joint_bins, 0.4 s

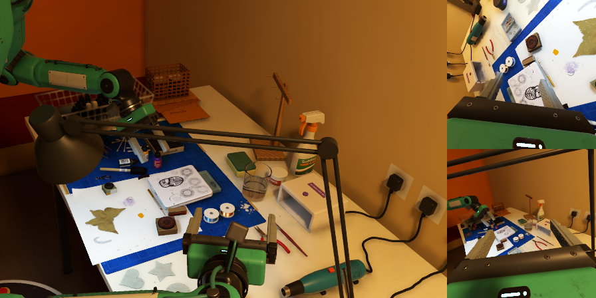R joints 42 18 -23 66 -67 84 -84, 683 -92 344, -8 99 -7, 99 9 10, 110. L joints -30 27 8 130 38 -57 92, 402 310 153, 62 -29 -73, -76 1 -65, 71. Torso joints 773. Camera 737 -656 845, -13 83 -54, 97 22 11

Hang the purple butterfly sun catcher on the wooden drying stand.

128 128 128 128 128 128 128 255 139 147 85 128 108 111 98 158 128
